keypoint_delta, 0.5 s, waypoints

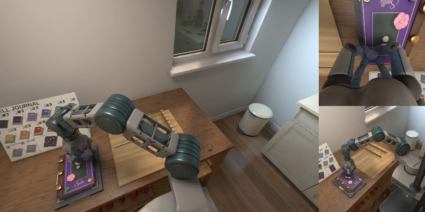R -387 697 374, 1 100 0, -92 1 38, 30, tips 0 -23 158, 24 0 157, 0 26 158, -25 0 158. Base. Camera 794, 0 69 73, 100 0 0

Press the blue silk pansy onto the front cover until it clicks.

R498506500485501506513501494t500504499i495501498m500493498r506501498 B500500500
